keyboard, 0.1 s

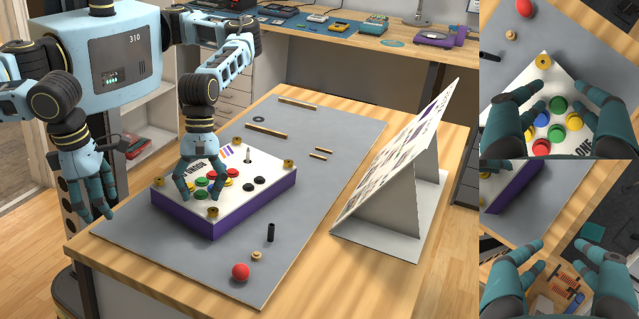R -240 530 704, 20 98 2, 12 0 -99, 44, tips 18 -30 131, 19 30 131, -19 30 131, -19 -30 131. L -66 592 839, 3 94 -33, -100 0 -8, 44, tips 19 30 131, 19 -30 131, -19 -29 131, -19 29 131. Base. Camera 679, 2 52 86, 100 -3 0

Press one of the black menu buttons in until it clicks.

R> x1 L> r6 w1
